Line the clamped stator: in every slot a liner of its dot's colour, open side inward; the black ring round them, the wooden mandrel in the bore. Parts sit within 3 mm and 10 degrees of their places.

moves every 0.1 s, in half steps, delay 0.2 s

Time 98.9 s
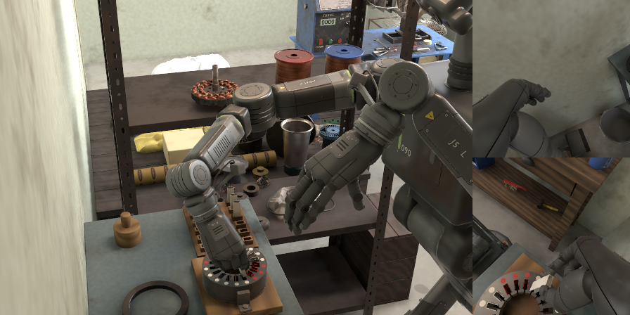C530 R503712500521593531547519413005t515533624i516560625m507545563r490542556l478542551e512654573 L536634437500600500594500534096t515512623i521394624m504394625r487393622l472396602e608626399

R500502498
R501500496
R502502500497500505500
R509500510481502515500
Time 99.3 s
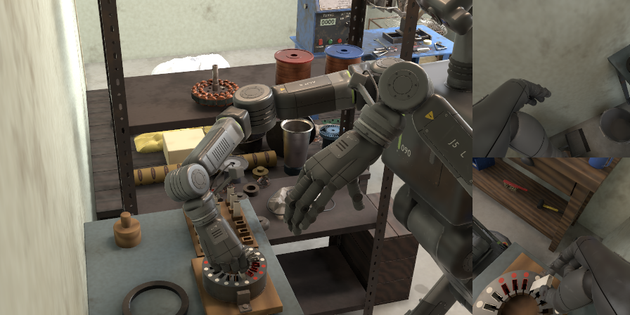C530 R502713499522593531547518413005t515533624i516560625m507545563r490542556l478542551e513654571 L536634437500600500594500534096t515512623i521394624m504394625r487393622l472396602e608626399

R514498526464506523500
R519498537455506527500
R521500536455504527500
R516500523471502517500
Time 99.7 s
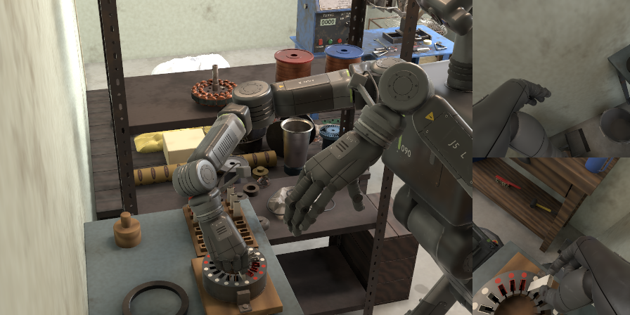C530 R503714500514597520544512411005t515533624i516560625m507545563r490542556l478542551e512655581 L536634437500600500594500534096t515512623i521394624m504394625r487393622l472396602e608626399

R508498508487500507500
hold
hold
hold
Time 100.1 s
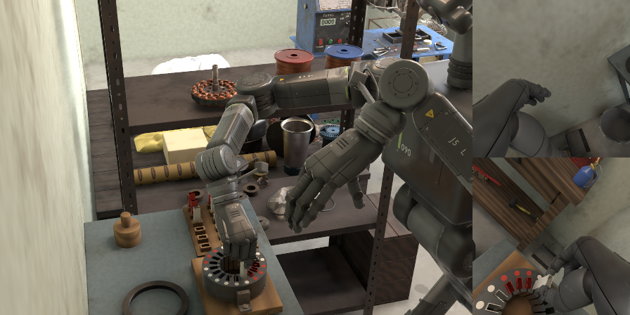C530 R506714504501600499542499409005t515533624i516560625m507545563r490542556l478542551e514658598 L536634438500600500594500534096t515512623i521394624m504394625r487393622l472396602e608626399

R502510502
R503524503
R500536502e501510494
R500536502t500506498i501493498r500501500e501510494
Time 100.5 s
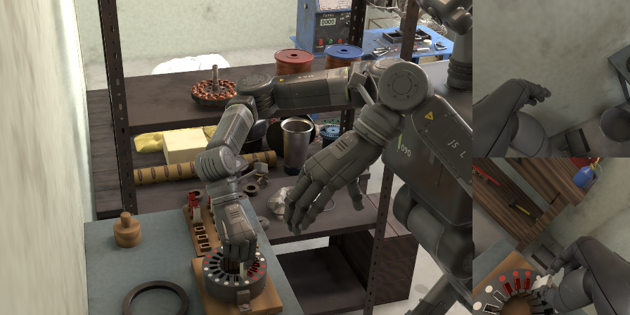C530 R505715503502600499542499409005t515533624i516560625m507545563r490542556l478542551e514658598 L536634437500600500594500534096t515512623i521394624m504394625r487393622l472396602e608626399

R500526500t500502499i500498499e501508494
R502514502t500499500i500501500r500499500e501508496
Rt500499500i500501500r500499500e502504500
Rt500498500i500502500
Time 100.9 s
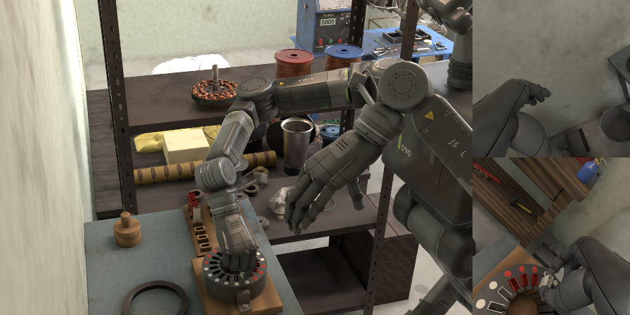C530 R505722503502600499542499409006t515532624i516560625m507545563r490543556l478542551e515660597 L536634437500600500594500534096t515512623i521394624m504394625r487393622l472396602e608626399

Rt500498500i500502500
R500500502t501498500i500503500
Rt500498500i499503500m500500502r500500503l500499503
R502496502m499499507r500499503
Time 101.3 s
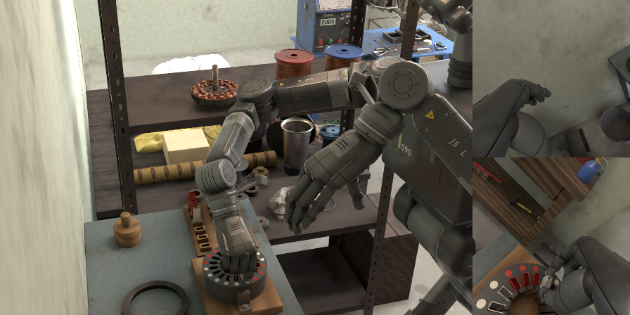C530 R505722503502600499542499409009t515530624i516563625m507545563r490542556l478542551e515661597 L536634438500600500594500534096t515512623i521394624m504394625r487393622l472396602e608626399

R502484502i500502500m500497505r500499507l501498506
R502470508500494500500t500499500m500499506l500499503
R499458533500478500500t500499501m500500505l500500503
R498456564500458502500r499500502l500500502
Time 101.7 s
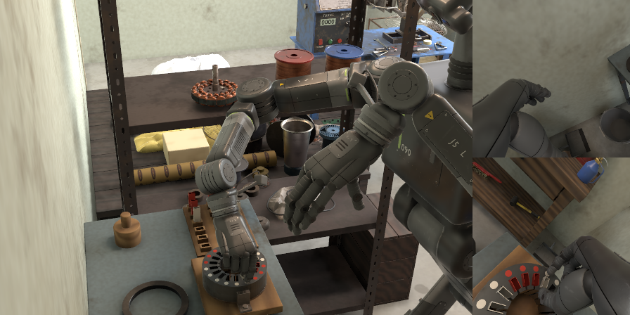C530 R505722503502600499542499409012t515528624i515566625m506543568r491541560l478540555e515661597 L536634437500600500594500534096t515512623i521394624m504394625r487393622l472396602e608626399

R495470604500442502500r499500502
R493488633500432500500m500501502r500500502e512490553
R493498647500426500500l501500501e514488554
R494498651502424500500e516486552
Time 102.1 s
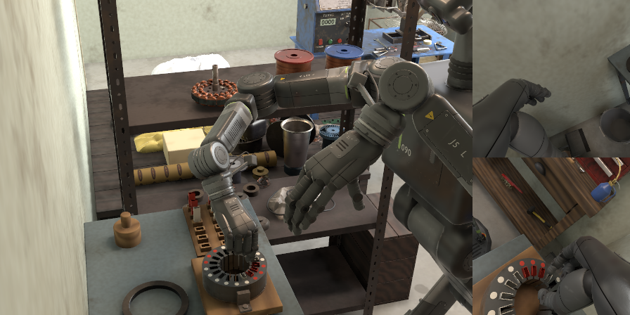C530 R505714514500600500563499422013t515527625i515567625m507543573r490540565l478540558e516658602 L536634437500600500594500534096t515512623i521394624m504394625r487393622l472396602e608626399

R495498649502424500500l500499501e517488549
R495500647502426500500e517484547
R495500641502430500500
R496500628502436502500
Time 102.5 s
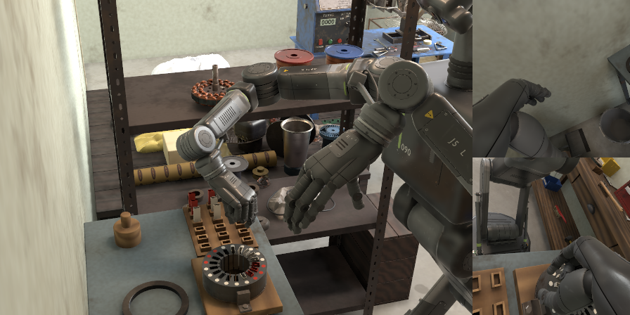C530 R503714543500600500593500462013t515527625i515567625m507544574r490541566l479539559e519656613 L536634438500600500594500534096t515512623i521394624m504394625r487393622l472396602e608626399

R496508610502444502500
R496518591502452500500
R497526568502464500500
R499528549502474500500
